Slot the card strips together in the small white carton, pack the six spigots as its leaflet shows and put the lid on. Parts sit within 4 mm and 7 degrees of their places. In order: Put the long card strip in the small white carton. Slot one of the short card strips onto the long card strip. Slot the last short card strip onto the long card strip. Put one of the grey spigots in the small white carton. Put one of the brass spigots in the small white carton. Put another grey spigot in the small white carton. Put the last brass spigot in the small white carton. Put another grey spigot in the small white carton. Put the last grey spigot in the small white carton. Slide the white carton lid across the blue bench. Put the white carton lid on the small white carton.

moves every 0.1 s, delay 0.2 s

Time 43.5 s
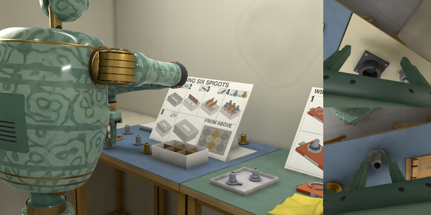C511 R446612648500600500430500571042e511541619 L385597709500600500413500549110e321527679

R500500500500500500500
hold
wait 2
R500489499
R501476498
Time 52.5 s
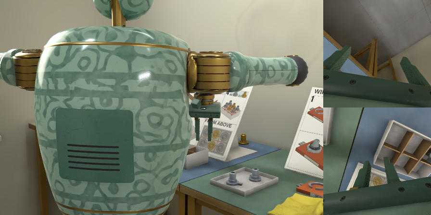C511 R535597601500600500401500517030e597532564 L400597635500600500401500515110e350527584

R538493506508493500500
R547492508510491500500
R552491508512491500500
R554490508512491499500
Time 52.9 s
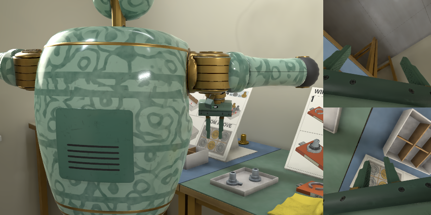C511 R547595603499600508400499509030e603532556 L400597635500600500401500515110e350527584

R554490508512490499500
R554491510512490499500
R553493515513489499500
R548496521514489500505
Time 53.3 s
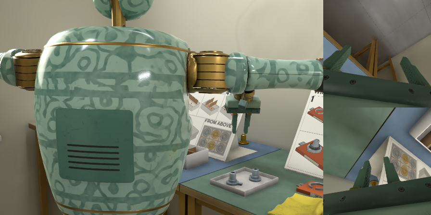C511 R570591608496597525400498494030e610532535 L400597635500600500401500515110e350527584

R537503534515488501500
R523510544514488502507
R509516551513489503500
R499519553512491503503
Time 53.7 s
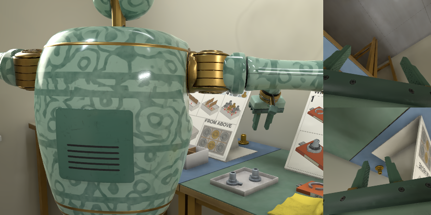C511 R588591620489590543403499477039e611531525 L400597635500600500401500515110e350527584

R493522553510492502500e491514540
R490524551508493502500
R489525547505496501500
R489525541
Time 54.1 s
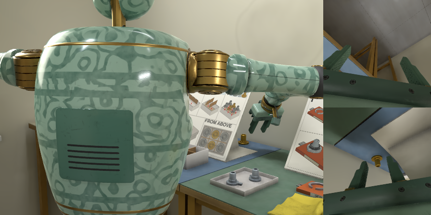C511 R588599642479581554407499464042e608537539 L400597635500600500401500515110e350527584

R490517533
R491508525
R493502514
R496500505
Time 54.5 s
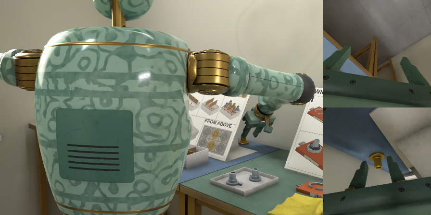C511 R584608658477580556407500462042e601544556 L400597635500600500401500515110e350527584

hold
hold
hold
R498500503
R497501507
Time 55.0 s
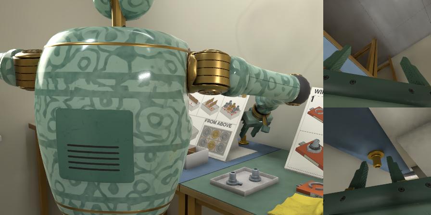C511 R583608660477580556407500462042e598545559 L400597635500600500401500515110e350527584

R497502510
R497503512
R496504514
R496504515
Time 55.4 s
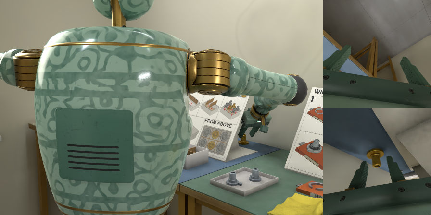C511 R582609663477580556407500462042e597546562 L400597635500600500401500515110e350527584

R497503511
R499501505
hold
R500499500
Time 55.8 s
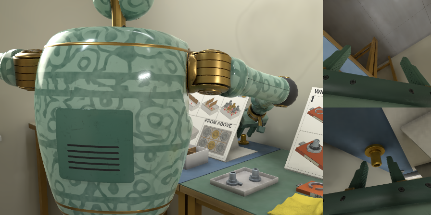C511 R580611669477580556407499462042e592548568 L400597635500600500401500515110e350527584

R500499500501500500470
hold
hold
hold
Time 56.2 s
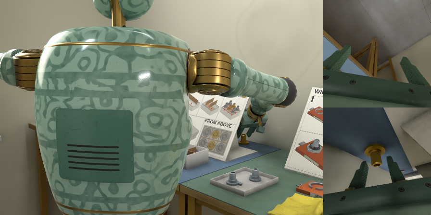C511 R581611669477579556407500462042e591549568 L400597635500600500401500515110e350527584

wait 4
R500499499
hold
hold
R501494494
R503490486
R507491474
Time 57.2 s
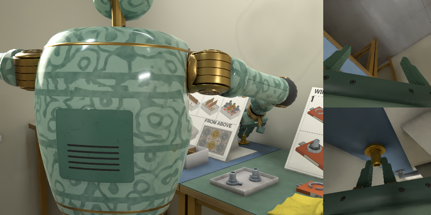C511 R581611669477579557407500462021e592549568 L400597635500600500401500515110e350527584

R509495462500500500500
R511497453e525488458
R511497448e523486454
R508493447
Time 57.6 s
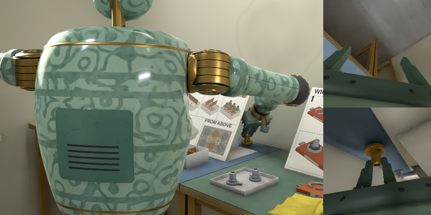C511 R583608659478579557407500463021e599546557 L400597635500600500401500515110e350527584

R503489447499498501500
R495481449499495500500
R488474453500492500500
R483469457500491501500
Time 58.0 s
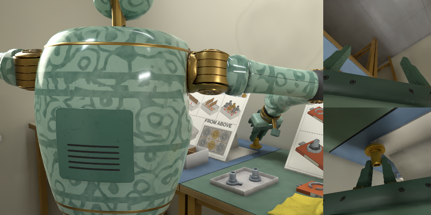C511 R587605637477579556407500462021e609539537 L400597635500600500401500515110e350527584

R479468459500490501500
R474468462500489500500
R467470465500489500500
R459477474500490501500
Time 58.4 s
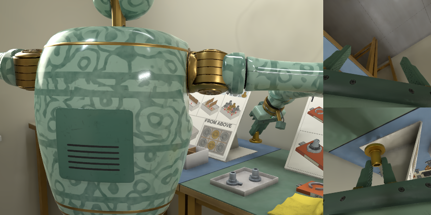C511 R583595620471579554412500453021e611532519 L400597635500600500401500515110e350527584

R451485485499491501500
R447494498500493500500
R446501508500495500500
R447506513500496501500
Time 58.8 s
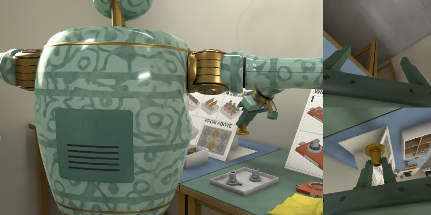C511 R565584606463579549420500440021e611529512 L400597635500600500401500515110e350527584

R448508515500496501500e497514547
R448509516500496500500
R449509517501496500500
R453512516501496500500
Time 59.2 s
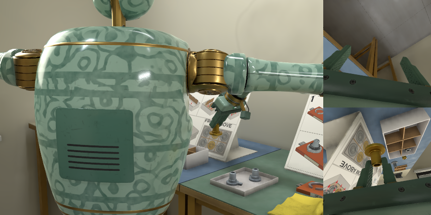C511 R545585610460579546424499435021e610534529 L400597635500600500401500515110e350527584

R459514513500497500500
R473517508
R488517503
R497511500
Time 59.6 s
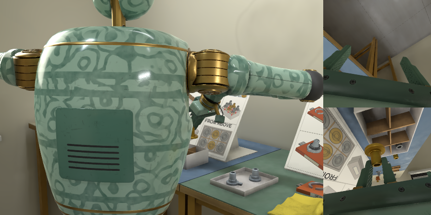C511 R522591617458579544428500430021e604542550 L400597635500600500401500515110e350527584

hold
hold
hold
R500500499500499500500
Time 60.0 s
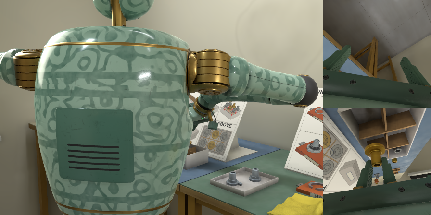C511 R519596618457579544428500430021e602545553 L400597635500600500401500515110e350527584

R500501497
R500503496
R500504497
R500505499
R500505500500499500500
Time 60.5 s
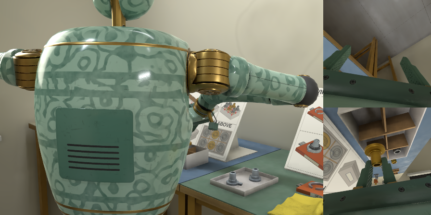C511 R519597617457579543429500430021e602546552 L400597635500600500401500515110e350527584

R500505499
R500505499
R500505499
R500505499
